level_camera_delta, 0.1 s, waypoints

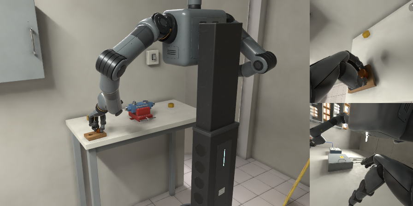R 146 191 1524, -94 12 32, -32 -67 -67, 96, tips 17 -13 122, 29 106 123, 6 107 125, -18 107 121. L -306 533 1278, -1 100 0, 75 0 -66, 22, tips 17 -29 123, 25 -68 125, 6 -67 124, -13 -40 65. Base. Camera 1420, 0 29 96, 100 1 0

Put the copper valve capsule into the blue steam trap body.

R501500500500500500500t500500500 L500486500500501500484t504469487i498518494m500515494r500500496 B500500500
